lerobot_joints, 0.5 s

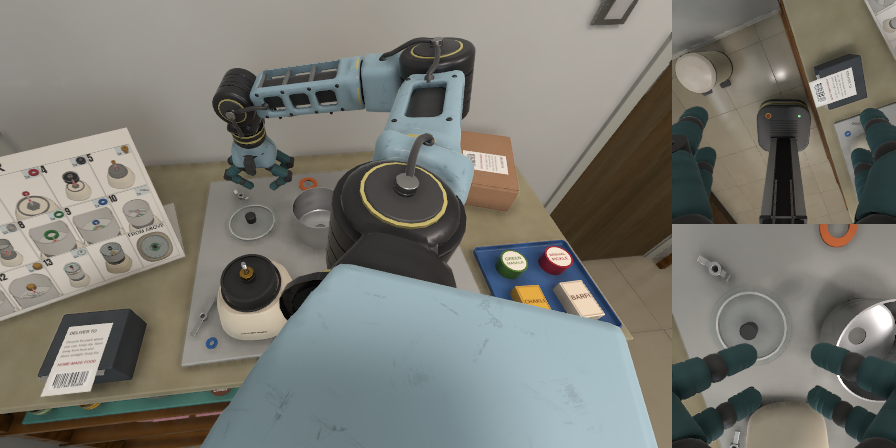R joints 95 100 -107 106 -102 77 -6, 359 -538 152, 3 -13 -99, -97 -23 0, 34, tips 19 -25 110, 19 25 111, -19 25 111, -19 -24 110. L joints 110 -13 -105 21 -65 102 -56, 578 0 380, 0 0 -100, 0 -100 0, 112, tips 19 66 131, 19 -66 131, -19 -66 131, -19 66 131. Torso joints 816. Base. Head -75 51. Camera 73 -77 651, 16 -61 -78, -97 -26 0
{"right_j1.pos": 94.7, "right_j2.pos": 100.0, "right_j3.pos": -106.7, "right_j4.pos": 105.5, "right_j5.pos": -102.0, "right_j6.pos": 77.4, "right_j7.pos": -5.6, "right_grip.pos": 30, "right_thumb_x.pos": 18.6, "right_thumb_y.pos": -24.8, "right_thumb_z.pos": 110.5, "right_index_x.pos": 18.6, "right_index_y.pos": 25.1, "right_index_z.pos": 110.7, "right_middle_x.pos": -18.6, "right_middle_y.pos": 24.9, "right_middle_z.pos": 111.1, "right_ring_x.pos": -18.6, "right_ring_y.pos": -24.3, "right_ring_z.pos": 110.4, "left_j1.pos": 110.4, "left_j2.pos": -13.2, "left_j3.pos": -104.7, "left_j4.pos": 20.9, "left_j5.pos": -64.9, "left_j6.pos": 101.8, "left_j7.pos": -55.9, "left_grip.pos": 100, "left_thumb_x.pos": 18.6, "left_thumb_y.pos": 66.1, "left_thumb_z.pos": 131.0, "left_index_x.pos": 18.6, "left_index_y.pos": -66.1, "left_index_z.pos": 131.0, "left_middle_x.pos": -18.6, "left_middle_y.pos": -66.1, "left_middle_z.pos": 131.0, "left_ring_x.pos": -18.6, "left_ring_y.pos": 66.1, "left_ring_z.pos": 131.0, "t1.pos": 816.0, "forward.pos": 0.0, "left.pos": 0.0, "turn_left.pos": 0.0, "pan.pos": -75.0, "tilt.pos": 50.8}

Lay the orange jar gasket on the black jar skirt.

{"right_j1.pos": 86.5, "right_j2.pos": 90.2, "right_j3.pos": -115.9, "right_j4.pos": 64.4, "right_j5.pos": -76.9, "right_j6.pos": 62.8, "right_j7.pos": -41.6, "right_grip.pos": 31, "right_thumb_x.pos": 18.6, "right_thumb_y.pos": -25.8, "right_thumb_z.pos": 110.5, "right_index_x.pos": 18.6, "right_index_y.pos": 25.9, "right_index_z.pos": 109.8, "right_middle_x.pos": -18.6, "right_middle_y.pos": 25.9, "right_middle_z.pos": 110.1, "right_ring_x.pos": -18.6, "right_ring_y.pos": -26.2, "right_ring_z.pos": 110.3, "left_j1.pos": 110.3, "left_j2.pos": -13.2, "left_j3.pos": -104.7, "left_j4.pos": 20.7, "left_j5.pos": -65.0, "left_j6.pos": 101.8, "left_j7.pos": -56.0, "left_grip.pos": 100, "left_thumb_x.pos": 18.6, "left_thumb_y.pos": 66.1, "left_thumb_z.pos": 131.0, "left_index_x.pos": 18.6, "left_index_y.pos": -66.1, "left_index_z.pos": 131.0, "left_middle_x.pos": -18.6, "left_middle_y.pos": -66.1, "left_middle_z.pos": 131.0, "left_ring_x.pos": -18.6, "left_ring_y.pos": 66.1, "left_ring_z.pos": 131.0, "t1.pos": 816.0, "forward.pos": 0.0, "left.pos": -0.1, "turn_left.pos": 0.0, "pan.pos": -74.9, "tilt.pos": 50.7}
